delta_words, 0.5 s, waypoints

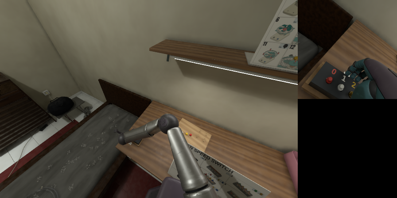R -139 856 413, -6 100 3, 48 0 87, 63, tips 15 8 124, 21 86 125, 4 86 125, -12 85 122, -28 84 109. Base. Camera 896, 0 69 73, 100 0 0

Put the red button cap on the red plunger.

R left 1 up 19 tipaway 0 open 4t500498500i500502500m500502500r500502500l500505500 B500500500
